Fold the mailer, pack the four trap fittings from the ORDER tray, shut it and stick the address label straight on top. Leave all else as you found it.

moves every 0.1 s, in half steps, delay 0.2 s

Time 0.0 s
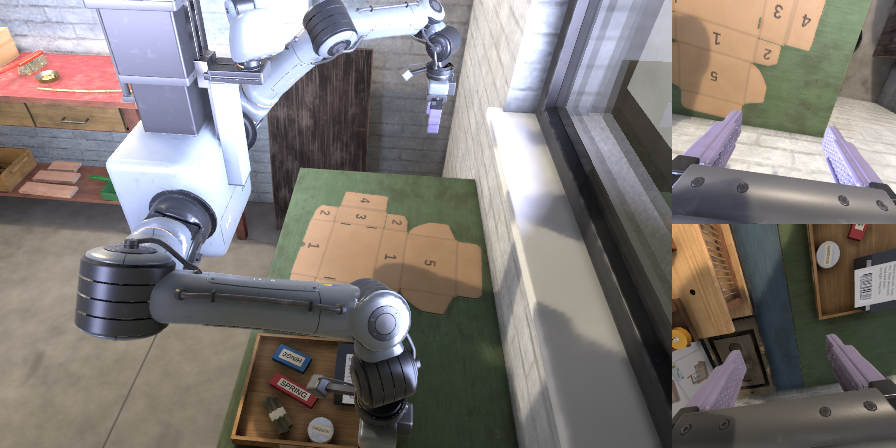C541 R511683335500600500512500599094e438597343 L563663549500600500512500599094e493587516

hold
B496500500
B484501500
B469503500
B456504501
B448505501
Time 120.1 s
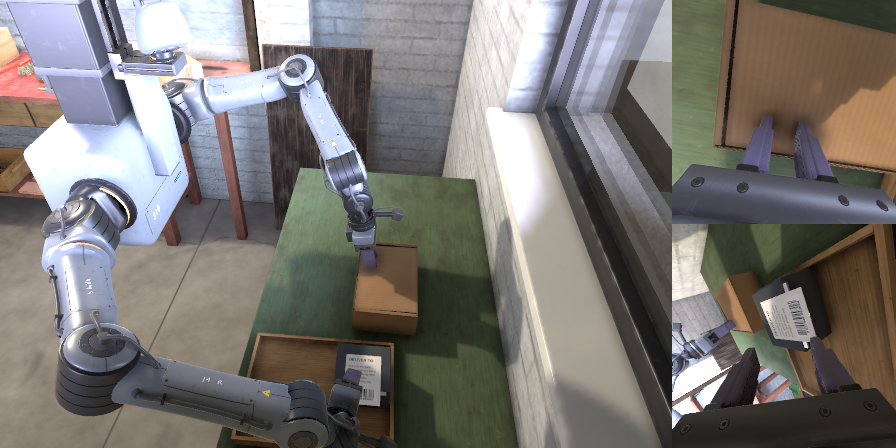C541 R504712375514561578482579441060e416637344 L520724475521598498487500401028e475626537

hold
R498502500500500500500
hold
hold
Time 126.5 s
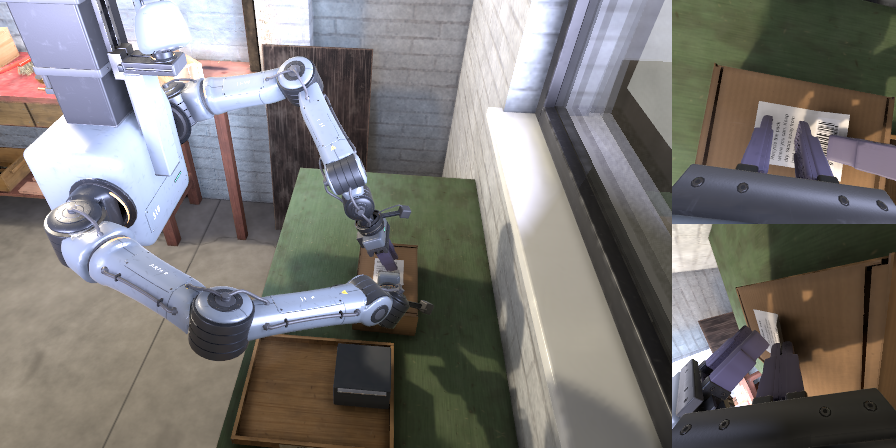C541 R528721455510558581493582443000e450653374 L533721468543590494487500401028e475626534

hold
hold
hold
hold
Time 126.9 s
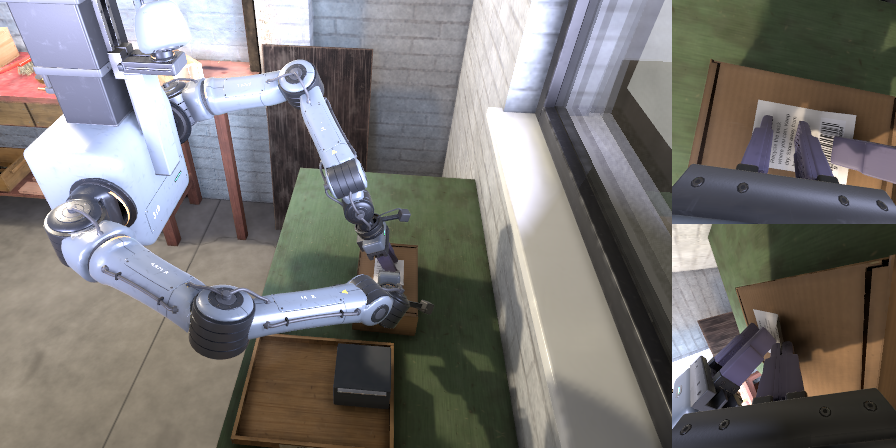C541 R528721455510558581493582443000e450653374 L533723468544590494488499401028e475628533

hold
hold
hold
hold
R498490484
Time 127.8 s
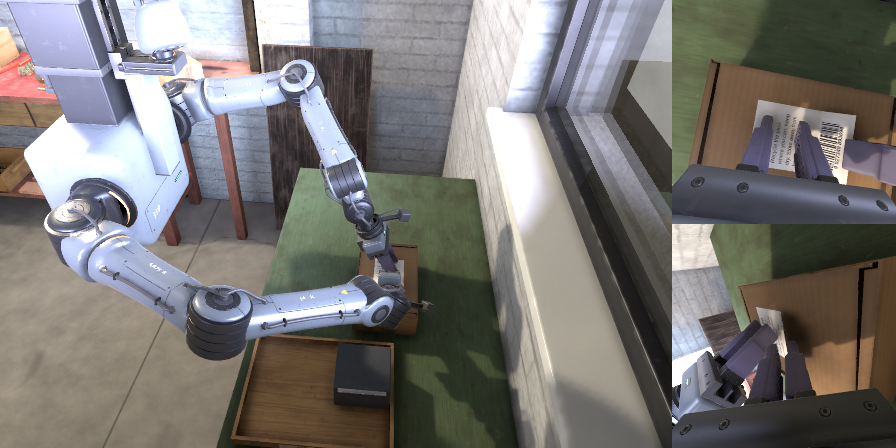C541 R528718451509558581493582443010e448651371 L533723468544590494488499401028e475628533

R491438433 L532486465
R492436430500500500535 L535502459
R492438430 L519522475
R491440435500500502540
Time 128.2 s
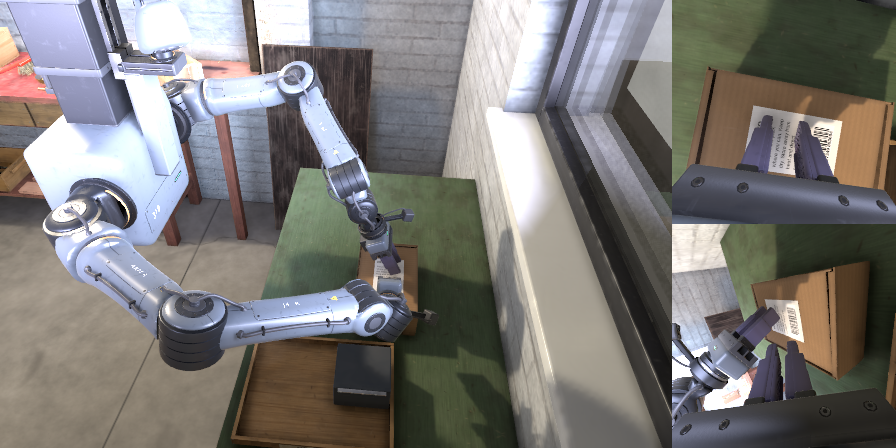C541 R526704435510557581494582443010e442643363 L536721465543590494488500401028e475628529

R491438435500500500537 L501492504
R495450446 L487484496
R496474474 L462488475
R499496496500498502500 L455504470
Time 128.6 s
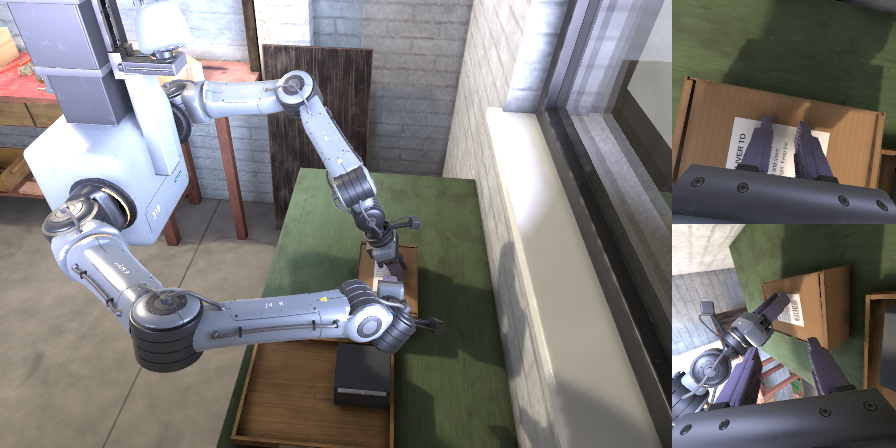C541 R524690419510558581493582443061e436635357 L538722462543590495488500401028e475630525

L475522483
L495518497
L500492502
L491482511
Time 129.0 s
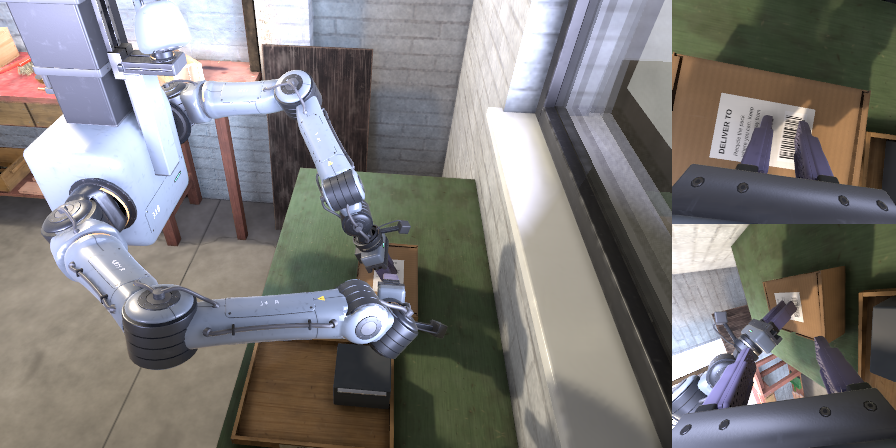C541 R523687416509557581493582443070e435633357 L531723458544590494488500401028e474630523

L472486532e501474540
L465504541e502478544
L479524525e503502524
L495510505
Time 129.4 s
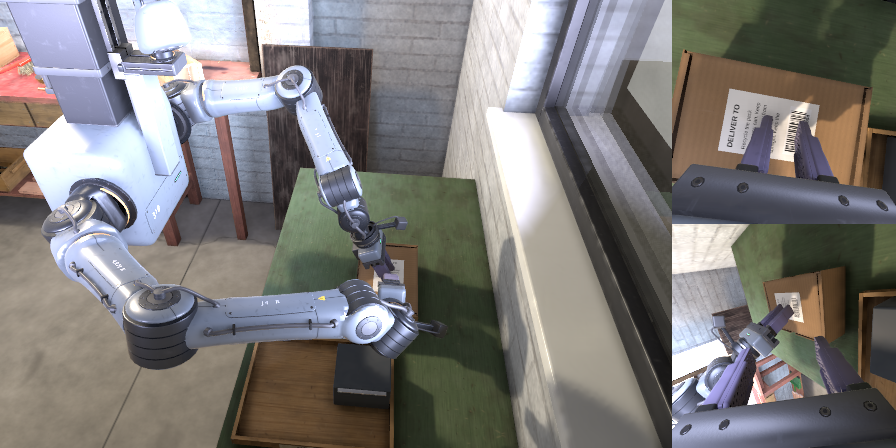C541 R524687416509558581493582443070e435633357 L529721461544590494488500401028e474627527

R500498498 L500468500
L497438510500500500512
L490432528
L482442545500500500527
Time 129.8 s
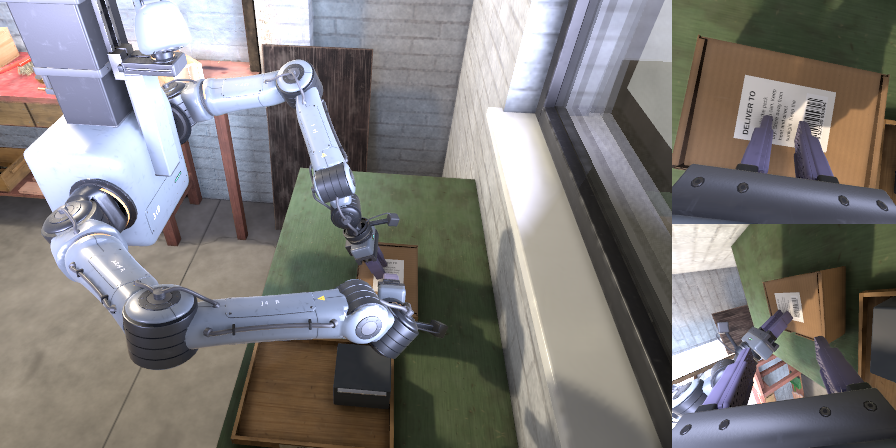C541 R523687416509558581493582443070e435633357 L526720464544590494488500401028e474625531

L479450553
L478454560500500500533
L478454560
L482464547e484472547
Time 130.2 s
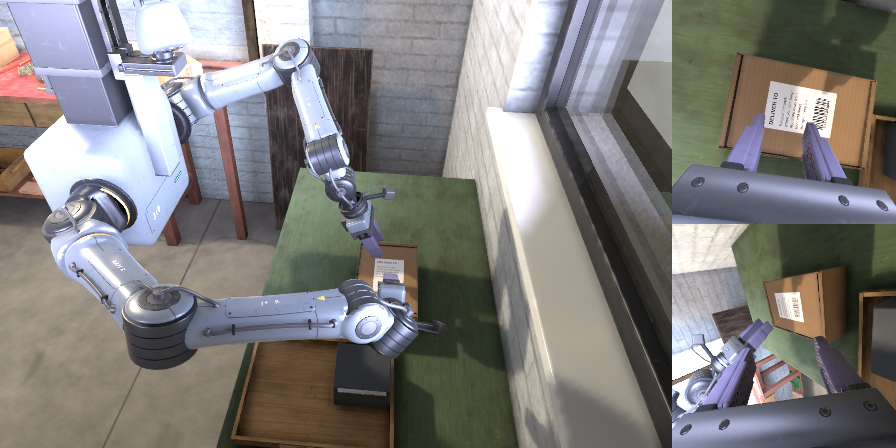C541 R523687416509557581493582443070e435633357 L522707473544590494488500401052e472616542

L491482523e491482519
hold
hold
hold
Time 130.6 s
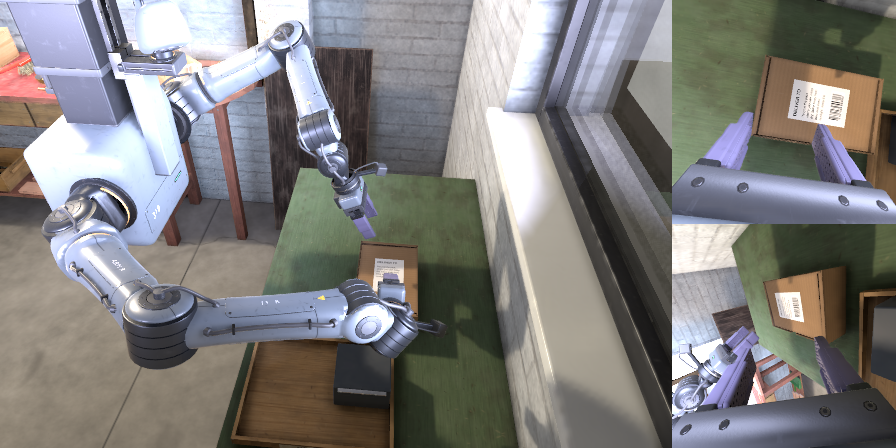C541 R523687416509557581493582443070e435633357 L519699483544590494488500401070e469611552

hold
hold
hold
hold
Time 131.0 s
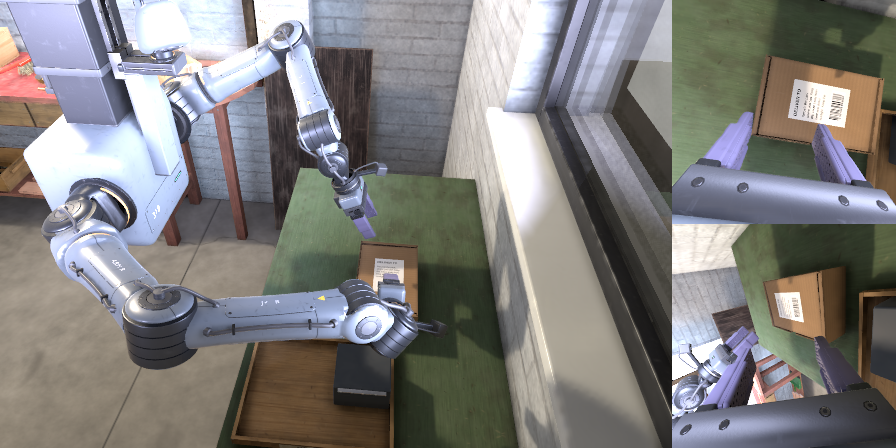C541 R523687416509557581493582443070e435633357 L519699483544590494488500401070e469611552

hold
hold
hold
hold
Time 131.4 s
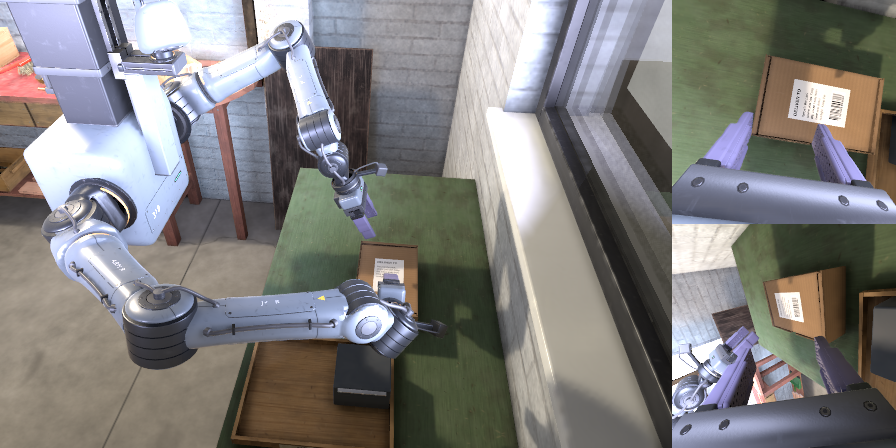C541 R523687416509557581493582443070e435633357 L519699483544590494488500401070e469611552

done
